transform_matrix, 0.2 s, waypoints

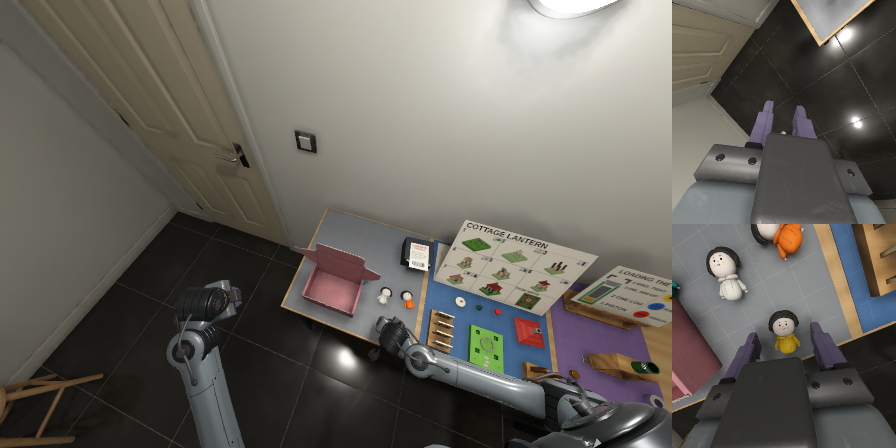R 254 -248 51, 17 -26 -95, -83 -56 0, 72. L 489 210 246, 31 -3 -95, -95 2 -31, 30. Base. Camera 224 -24 949, 49 -18 -85, -35 -94 0
right matrix: 0.537 -0.826 0.171 0.254 -0.785 -0.564 -0.256 -0.248 0.308 0.003 -0.951 0.051; gripper: 0.072
left matrix: -0.029 -0.950 0.310 0.489 -0.999 0.022 -0.027 0.210 0.019 -0.311 -0.950 0.246; gripper: 0.030
base: 0.000 0.000 0.000

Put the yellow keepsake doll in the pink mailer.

right matrix: 0.544 -0.821 0.176 0.261 -0.780 -0.572 -0.256 -0.259 0.310 0.002 -0.951 0.015; gripper: 0.045
left matrix: -0.029 -0.950 0.311 0.490 -0.999 0.022 -0.027 0.210 0.019 -0.311 -0.950 0.247
